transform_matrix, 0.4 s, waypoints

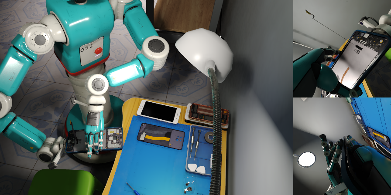R 369 -175 169, 29 37 88, 52 72 -47, 21, tips 37 69 49, 17 96 63, 3 102 66, -12 96 64, -26 82 56. L 364 -164 136, 13 -12 -98, -74 65 -18, 63, tips 10 9 76, 14 -75 80, 3 -102 67, -9 -70 79, -24 -80 57. Camera 756 -271 782, -50 39 -77, 62 79 0
right matrix: 0.806 0.518 0.285 0.369 -0.591 0.716 0.371 -0.175 -0.012 -0.468 0.884 0.169; gripper: 0.021; thumb: 0.037 0.069 0.049; index: 0.017 0.096 0.063; middle: 0.003 0.102 0.066; ring: -0.012 0.096 0.064; little: -0.026 0.082 0.056
left matrix: -0.662 -0.737 0.133 0.364 -0.749 0.652 -0.120 -0.164 0.002 -0.179 -0.984 0.136; gripper: 0.063; thumb: 0.010 0.009 0.076; index: 0.014 -0.075 0.080; middle: 0.003 -0.102 0.067; ring: -0.009 -0.070 0.079; little: -0.024 -0.080 0.057

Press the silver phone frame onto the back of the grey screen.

right matrix: 0.806 0.518 0.285 0.369 -0.591 0.717 0.370 -0.174 -0.012 -0.467 0.884 0.169; gripper: 0.020; thumb: 0.037 0.068 0.049; index: 0.018 0.097 0.062; little: -0.026 0.081 0.055
left matrix: -0.662 -0.737 0.132 0.365 -0.749 0.651 -0.120 -0.165 0.002 -0.179 -0.984 0.132; thumb: 0.009 0.003 0.078; index: 0.014 -0.072 0.081; ring: -0.009 -0.063 0.081; little: -0.024 -0.081 0.057
